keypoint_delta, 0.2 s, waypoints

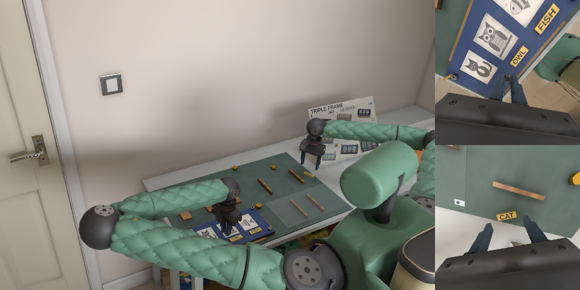R 464 1114 1603, 0 100 -1, -82 0 57, 65. L 48 1100 1131, 0 100 1, 75 0 -66, 15. Base. Camera 1188, 1 53 85, 100 -1 0

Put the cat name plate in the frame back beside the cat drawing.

R500500500500500499501500500 L458501470497500505503500494 B500500500
